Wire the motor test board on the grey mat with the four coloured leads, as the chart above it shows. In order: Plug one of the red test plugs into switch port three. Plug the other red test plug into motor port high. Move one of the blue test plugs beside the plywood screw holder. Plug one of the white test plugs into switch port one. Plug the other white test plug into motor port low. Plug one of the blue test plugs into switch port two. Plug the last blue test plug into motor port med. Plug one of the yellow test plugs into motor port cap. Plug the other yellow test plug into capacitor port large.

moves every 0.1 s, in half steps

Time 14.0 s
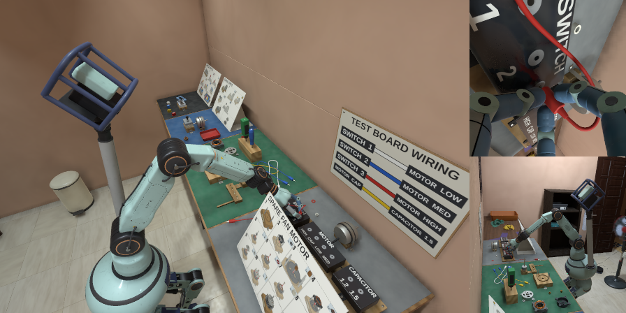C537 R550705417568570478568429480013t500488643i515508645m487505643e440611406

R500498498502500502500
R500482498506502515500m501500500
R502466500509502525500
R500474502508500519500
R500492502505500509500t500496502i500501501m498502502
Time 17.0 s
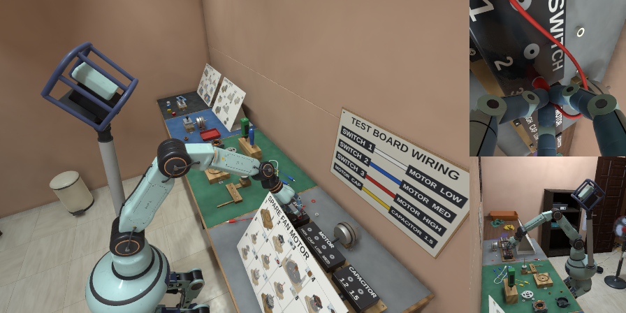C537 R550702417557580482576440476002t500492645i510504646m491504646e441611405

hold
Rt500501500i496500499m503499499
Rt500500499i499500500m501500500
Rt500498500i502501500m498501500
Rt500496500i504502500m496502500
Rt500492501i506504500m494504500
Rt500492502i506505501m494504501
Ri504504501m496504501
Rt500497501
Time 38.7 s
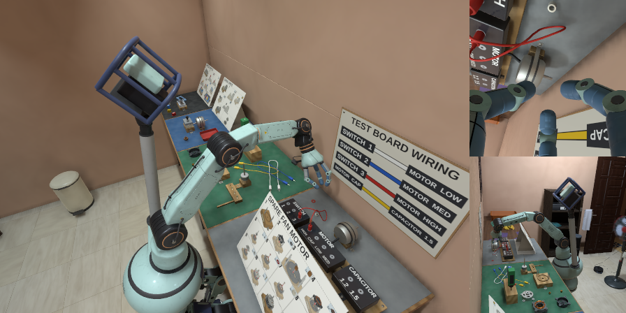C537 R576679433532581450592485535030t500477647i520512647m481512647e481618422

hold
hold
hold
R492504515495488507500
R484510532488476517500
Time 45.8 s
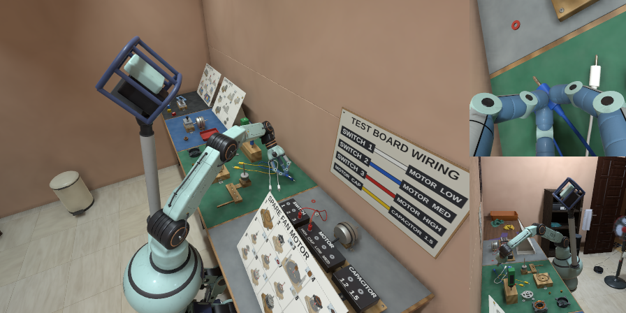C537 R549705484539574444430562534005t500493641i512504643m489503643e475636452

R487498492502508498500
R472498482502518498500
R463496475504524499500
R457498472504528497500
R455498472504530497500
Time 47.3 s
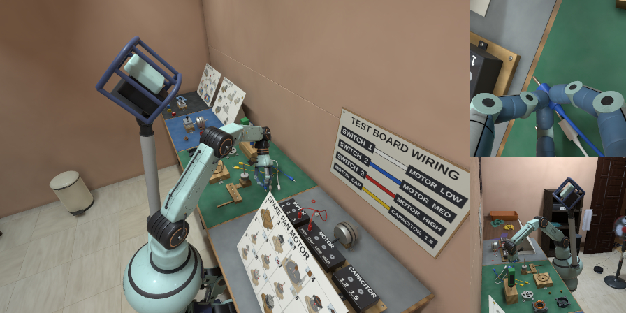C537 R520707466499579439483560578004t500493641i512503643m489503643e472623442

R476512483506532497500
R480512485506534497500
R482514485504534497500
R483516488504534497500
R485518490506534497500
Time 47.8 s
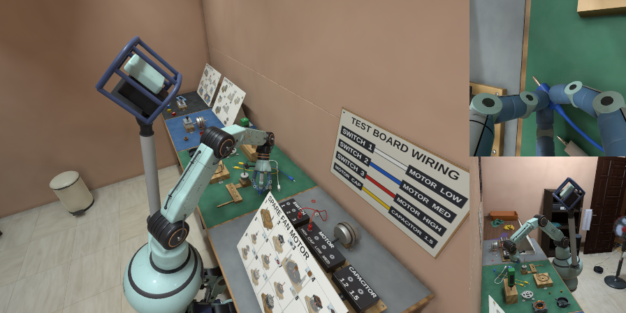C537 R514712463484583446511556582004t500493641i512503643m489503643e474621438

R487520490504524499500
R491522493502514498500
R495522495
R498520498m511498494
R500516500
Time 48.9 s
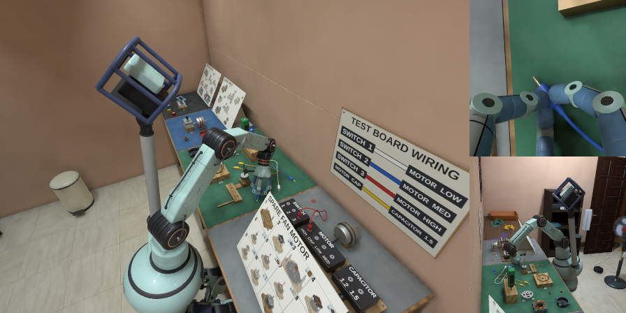C537 R512718461480584449519554582004t500493641i512503643m489503643e475622437

Rt500499500i499500500m501500500
R500496500t500498500i502501500m498501500
R502490502t500496501i503502500m497502500
R501482504t500496501i503502500m497502500
R503472508t500493502i503503501m496504501
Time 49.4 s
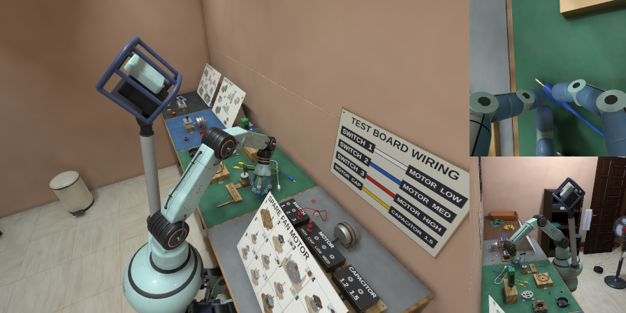C537 R513716462480584449519554582011t500489642i515505644m486504644e475621437

R504462513t500492503i503504502m496505502
R506452515t500492503i503504502m496505502
R516446518498498500500t500494503i503504502
R531444522492492499500t500496502m498502501
R539454537486486498500
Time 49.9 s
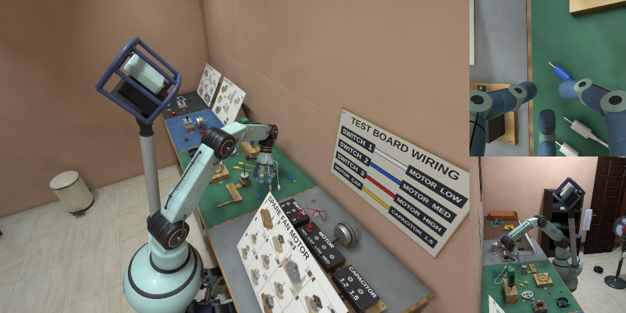C537 R518701467483582445516557581027t500478647i519511647m481510646e474621438

R537470559486482498500m499501501
R527496570486480496500t500499500
R519524571486480496500
R508540560486482496500
R498542542488488496500
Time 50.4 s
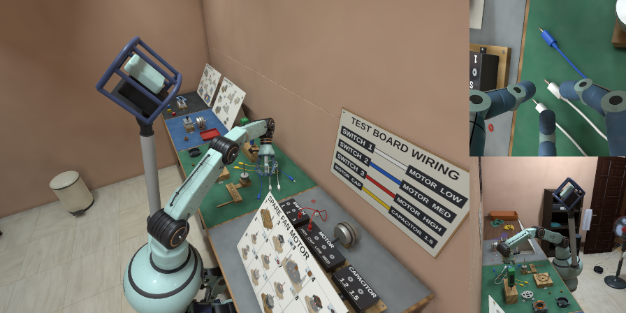C537 R524703483494576435506566575029t500477647i519511647m480511647e477642455

R493530523492492497500
hold
hold
R500500500
hold
R505508491501496504500
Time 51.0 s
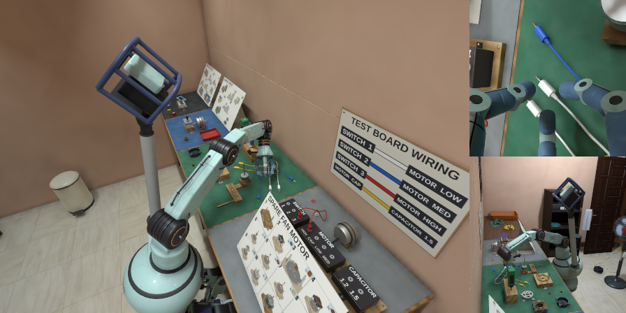C537 R523706486497573432504568573029t500477647i519511647m480511647e476646458

R516518474503490510500
R523524465504486515500
R520524468504484515500
R513522478504484513500
R508524485505488511500
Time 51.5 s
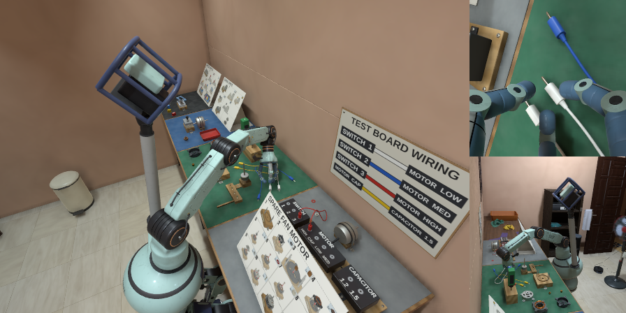C537 R527712478496575434486565575029t500477647i519511647m480511647e478642453

R505524491503492506500
R503526494
R501524496
R500516498
R500510500m500501500
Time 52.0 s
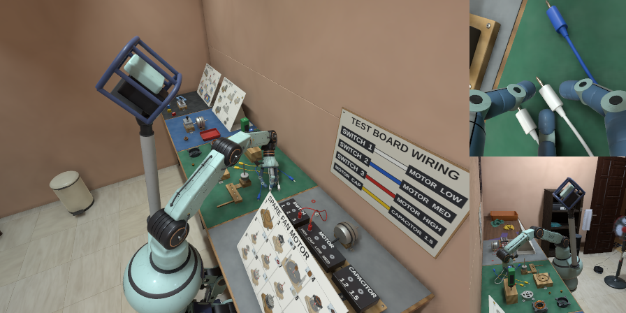C537 R528718477497576435482564575028t500477647i519511647m481509646e479643453

hold
Rm498504501
Rm498505502
Rm497506502
hold
R498506498m497507503
R498508498t500502499i498499499m500503501
R498510498t500506498i492496497m506499499
Rt500509496i488493494m510497496
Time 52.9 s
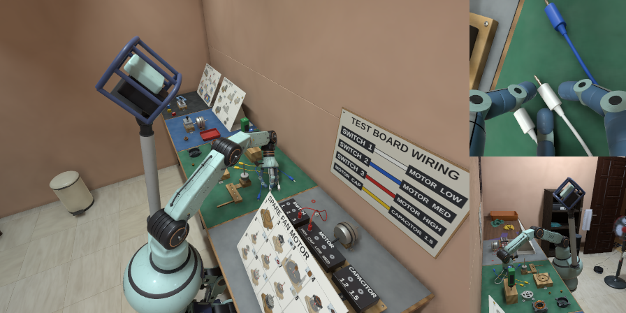C537 R528719477497576435482563575023t500480646i517510646m483506645e479643453

R498508498t500511495i486492493m514496494
Rt500509496i489494494m511497495
R500502500t500505498m510497496
Rt500502500
Rm510498496
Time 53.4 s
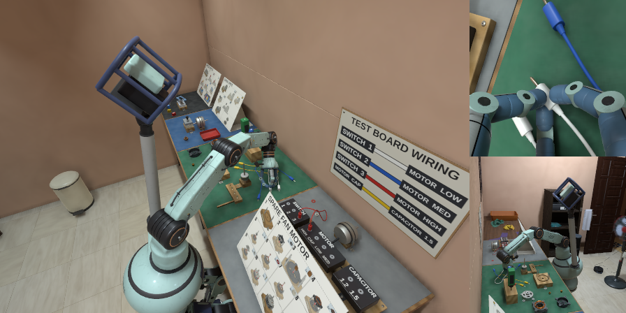C537 R528720477497576435482564575007t500490642i512504643m488503643e480643453

hold
Rm510498495
hold
R500498500
R500494500
R500488500i489498495
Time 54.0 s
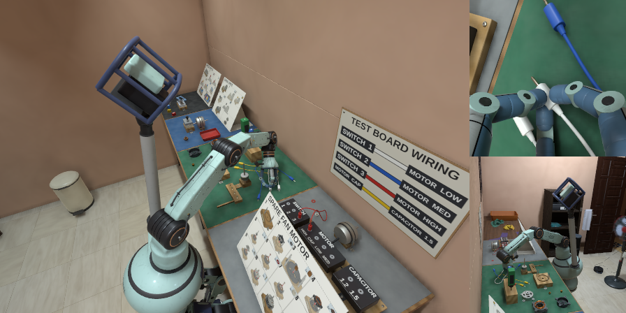C537 R528719477497576435482564575007t500490642i512504643m488503643e480643453

R500486500
R500482500
R500478500
R500470500
R500462500
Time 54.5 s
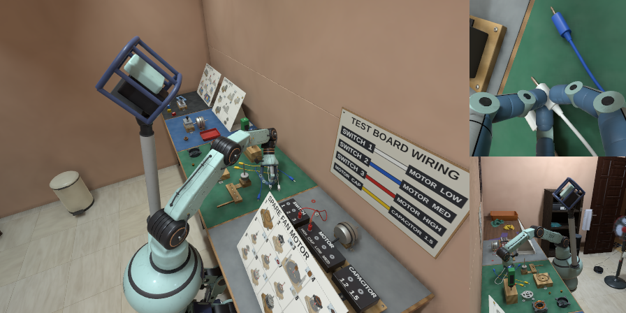C537 R528714477497576435482564575007t500490642i512504643m488503643e479641452

R500460500
R500464500m511498495
R500478500
hold
hold
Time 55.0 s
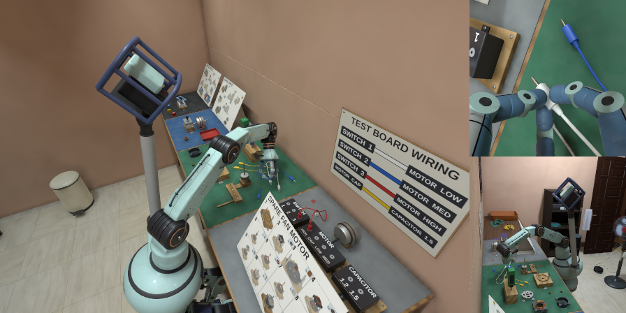C537 R528706477497576435482564575007t500490642i512504643m488503643e478638451

R500500500
R502496502500500498500
R509478511503498492500
R517456524508498485500i489499496
R526436536513498476500
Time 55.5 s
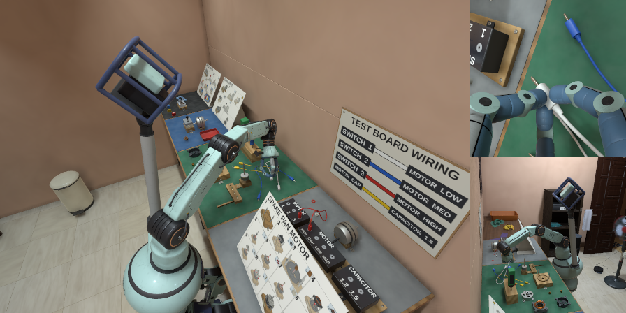C537 R530701480502578437485562577007t500490642i512504643m488503643e477637451

R533422543516496470500
R532414545518496470500i489498495
R530414544520496470500
R528412544522494471500
R524410544524494473500
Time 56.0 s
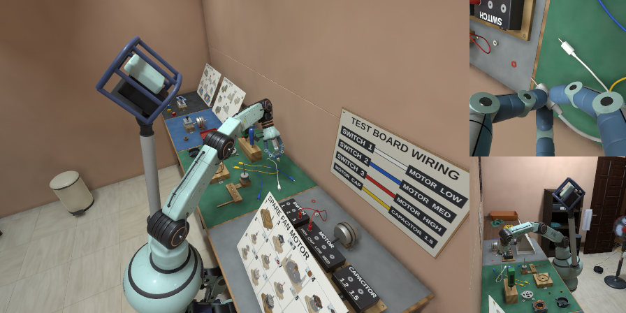C537 R539679492526584452498550587007t500491642i512504644m488503643e472632452

R521412541525494475500m511499494
R521412539527494477500
R516412534531494482500
R514414530532494484500
R511412524532492486500m511498495
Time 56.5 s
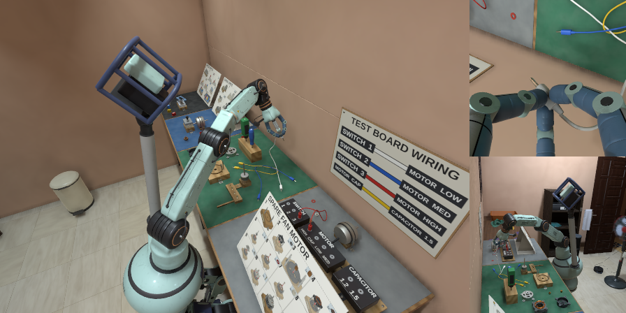C537 R545655503544587477501525597007t500491642i512504644m488504643e469627450

R510410519534492490500
R507412511535492495500i488499494
R505416505537492497500
R502416498536492501500
R501418492536492505500
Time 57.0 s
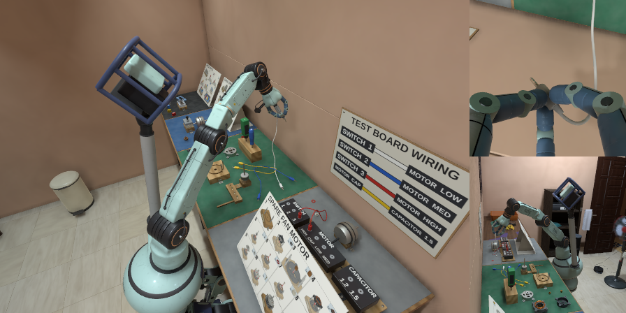C537 R546631506549587509494493600007t500491642i511504644m488504643e467619442

R498418486536492505500
R495418479533490506500
R488414470533490508500
R486418466533490510500
R482416455533492512500
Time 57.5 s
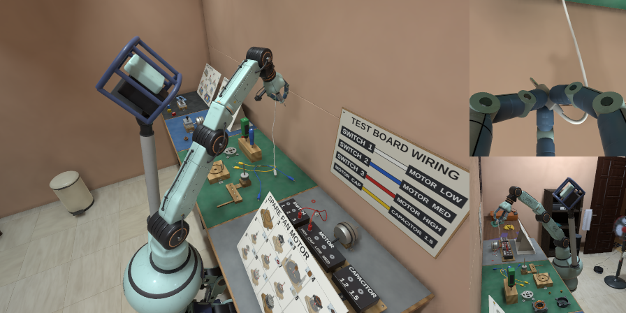C537 R544608501541582540488461591007t500491642i511504643m488504643e469612431

R475418442531492512500
R468428433526494516500
R461434426522496517500
R459444426516500516500
R455452426512504516500
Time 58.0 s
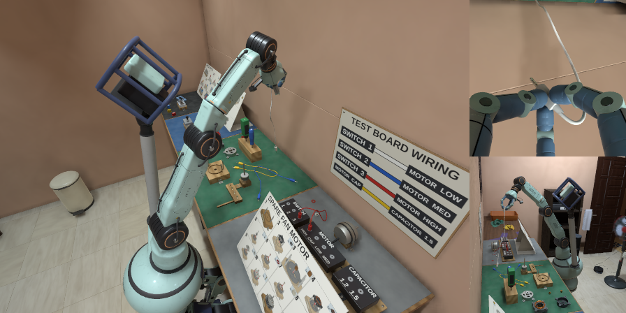C537 R536590485529575559491441580007t500491642i511504643m488504643e463602414

R458466438506506513500
R467480457503506508500
R485492480
R495498493500500502500
Ri488500494m512498494
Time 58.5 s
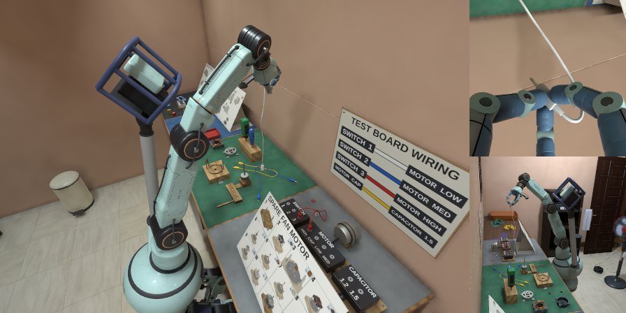C537 R528583473525574562499436577007t500491642i511504643m488504643e456597407

hold
R500500500
hold
hold
hold
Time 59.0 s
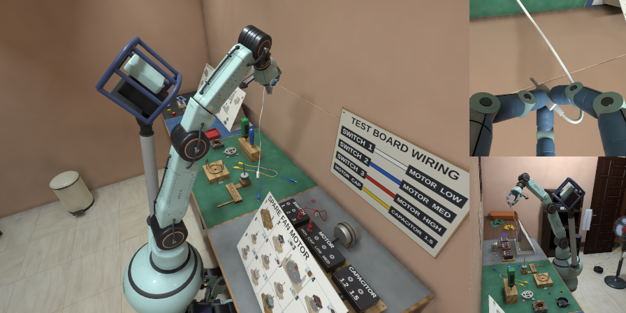C537 R528583473525575562499436577007t500491642i511504643m488504643e456597407

hold
hold
hold
hold
hold
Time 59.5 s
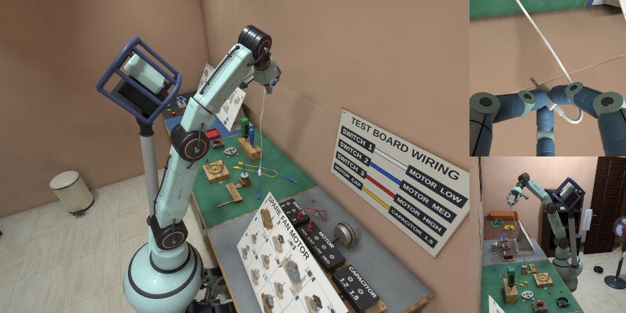C537 R528583473525575562499436577007t500491642i511504643m488504643e456597407

hold
hold
hold
hold
hold
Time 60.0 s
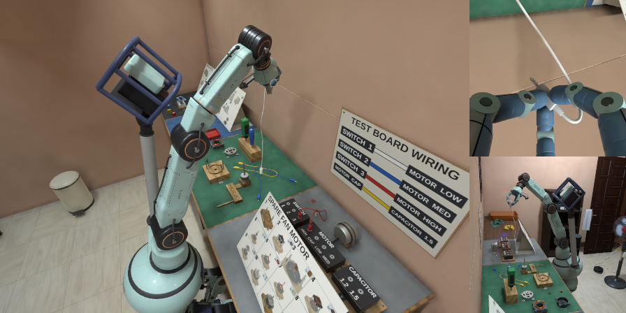C537 R528583473525575562499436577007t500491642i511504643m488504643e456597407

Rm512499494
hold
hold
Ri487500494m512498494
hold
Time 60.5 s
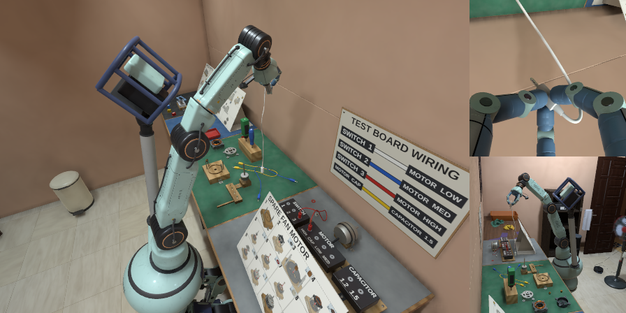C537 R528583473525575562499436577006t500491642i511505643m488504643e456597407

hold
hold
Rt500499500
hold
hold
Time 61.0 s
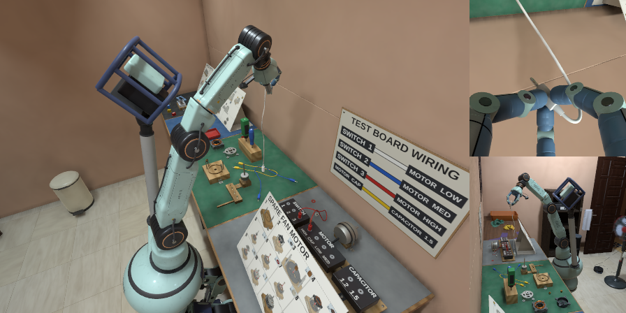C537 R528583473525575562499436577007t500491642i511505643m488504643e456597407

Rt500501500i490496495m510497496
hold
Rm510497495
Ri490498495
hold
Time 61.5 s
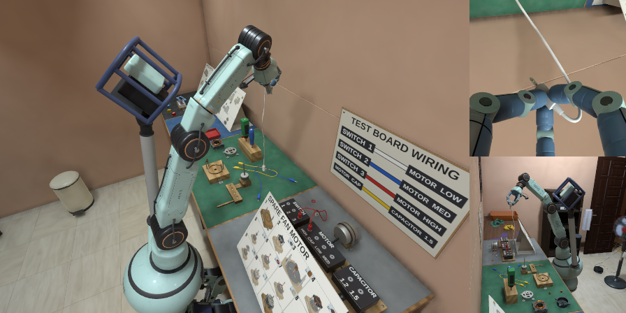C537 R528583473525575562499436577007t500491642i512503643m488503643e456597407

Rm510498495
hold
Ri489499495
hold
hold
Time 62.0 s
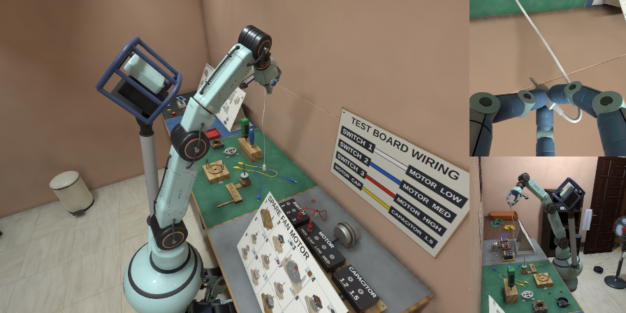C537 R528583473525575562499436577007t500491642i512503643m488503643e456597407

hold
Rt500502499
hold
hold
Rt500501499
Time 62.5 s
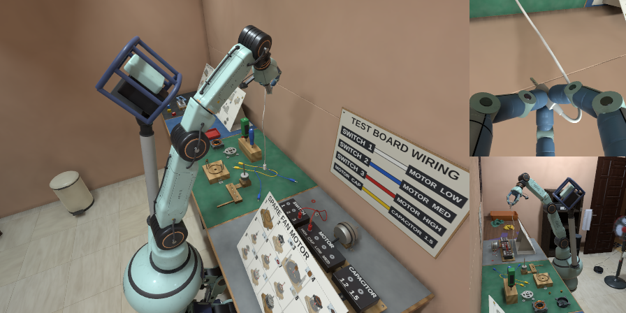C537 R528583473525575562499436577006t500491642i512503643m488503643e456597407

Ri489500495
hold
hold
hold
hold
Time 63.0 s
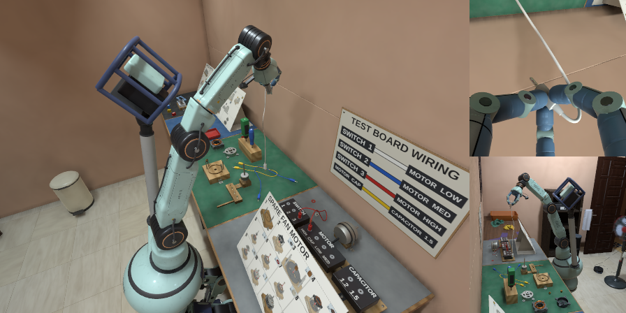C537 R528583473525575562499436577006t500491641i511504643m488503643e456597407

hold
hold
hold
Ri489500495
hold
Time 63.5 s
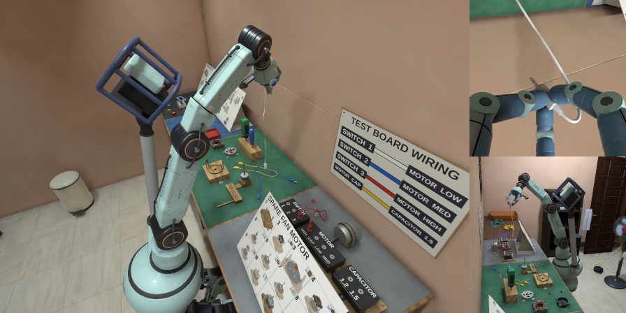C537 R528583473525575562499436577006t500491641i511504643m488503643e456597407

hold
hold
Rm511498494
hold
hold
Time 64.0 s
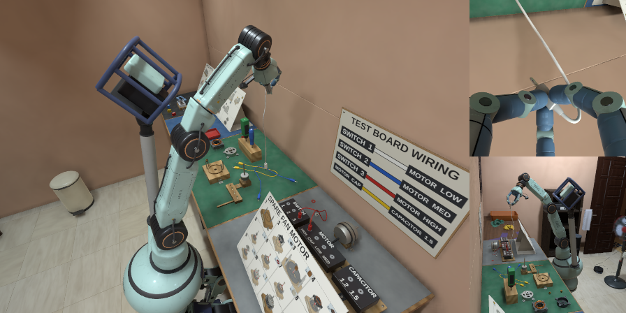C537 R528583473525575562499436577006t500491641i511504643m488504643e456597407

hold
hold
Ri488500495
R498500498t500500501
R488498486500504498500
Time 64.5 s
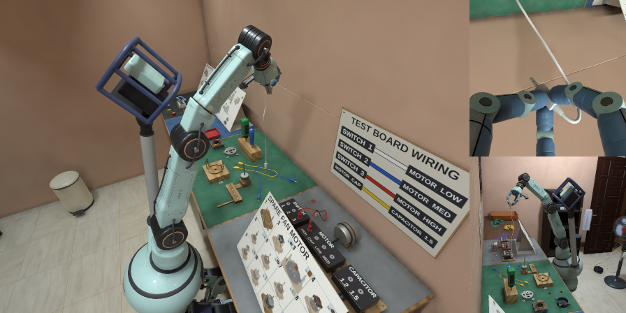C537 R528584473526575562499436577006t500491642i511504644m488504643e456597406

R472498468501506496500
R447502447501510492500
R431508430501516490500t500500499
R417508414497518490500
R414512406493520493500m511499495
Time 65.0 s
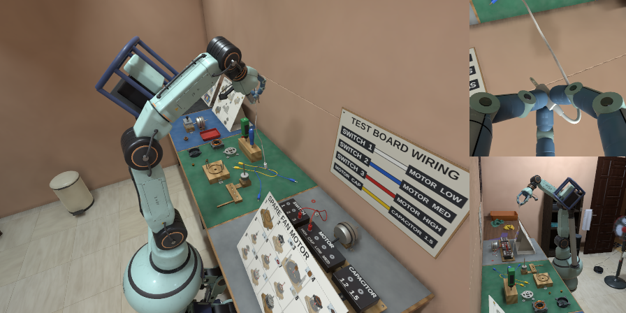C537 R511585455539572558504436577006t500491641i511504644m488504643e426589390

R418524402486520496500
R426540403480518501500
R440560407475518505500t500500501
R455574415473518505500t500501500i490496494m510498495
R465582427477520503500
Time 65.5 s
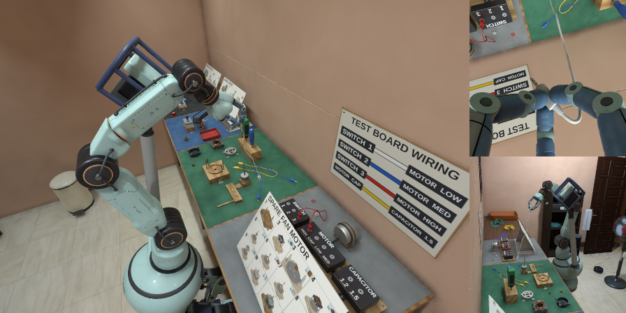C537 R494600430547580536518451585006t500491642i511504643m488504643e397593378

R477580443485522504500
R493572463492522501500i490498495
R511564481500524498500i490499495
R529566498509530495500
R543574512517534494500
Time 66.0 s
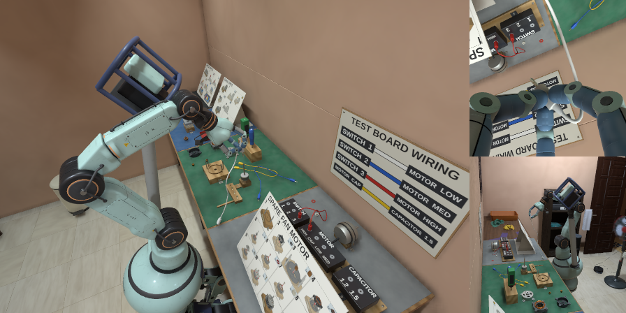C537 R496620423556579524537450578006t500491641i511503643m488504643e388597369

R556576521521536493500m510497495
R561574528525540491500
R557570530526538489500i490500495
R549566525525534491500
R541560524525532495500
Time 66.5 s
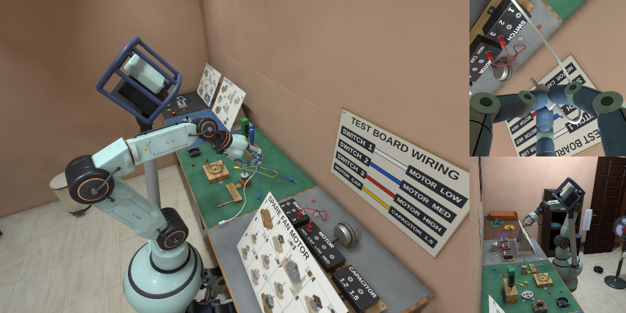C537 R511639430569569520555432549006t500491641i511504643m488503643e396596367

R538558519524532499500
R535558513524534501500
R531558508524536503500
R528558502524538505500
R527560497523540507500
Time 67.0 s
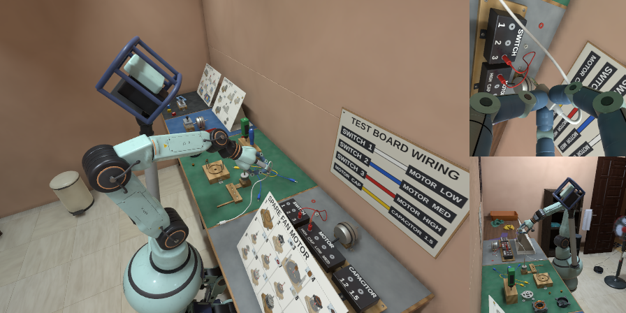C537 R520655432572568511567427512006t500491641i511504643m488503643e406592373

R527562493521542507500
R529566492519546509500i490500496
R537572497513550510500
R544578506507554511500
R550582517501556508500
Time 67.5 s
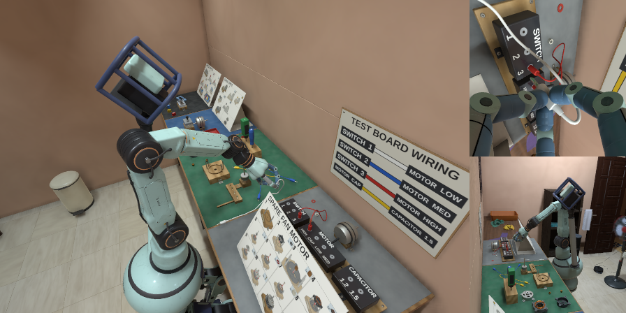C537 R529675431566574487569434471006t500491641i511504643m488503643e426589386

R553584523493558505500
R557584530486558502500
R554578533482554500500
R542564530482542498500
R528544520486528496500
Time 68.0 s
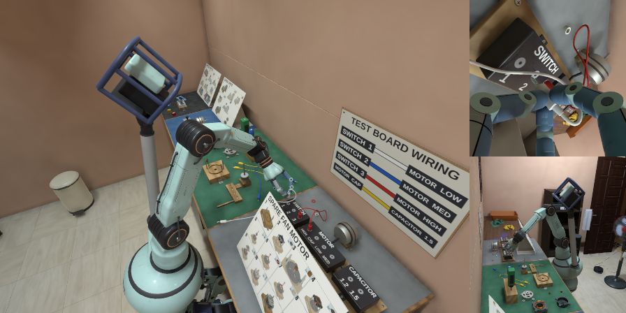C537 R543695438550570449551429452006t500491641i511504643m487503643e459601416

R511522508492514497500m510498495
hold
hold
hold
R503476506503506492500
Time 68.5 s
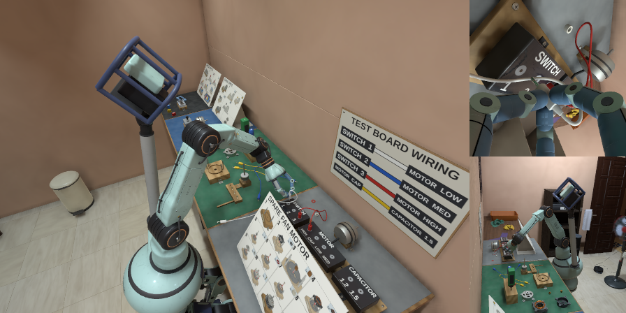C537 R543696438549568446547427451006t500491641i511504643m487503643e463604420

R507450511508514487500m511498495
R506436513510520483500
R506436513510526483500
R503462508505530491500
R502498500500528500500
